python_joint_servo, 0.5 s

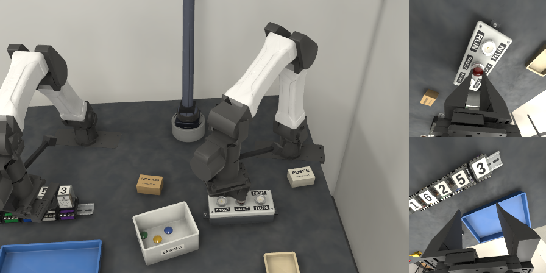R joints 0 27 72 83 90 5, 399 -292 118, -4 1 -100, 9 100 0, 75. L joints 33 7 107 64 89 -34, 300 170 75, 2 -2 -100, 92 39 1, 21. Camera 1069 170 969, -73 -8 -68, -10 99 -1
right.servo_j([0.008, 0.477, 1.251, 1.454, 1.564, 0.094])
right.gripper.move(0.075)
left.servo_j([0.579, 0.129, 1.866, 1.120, 1.560, -0.586])
left.gripper.move(0.021)

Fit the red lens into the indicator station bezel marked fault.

left.servo_j([0.579, 0.147, 1.866, 1.120, 1.560, -0.571])
left.gripper.move(0.020)
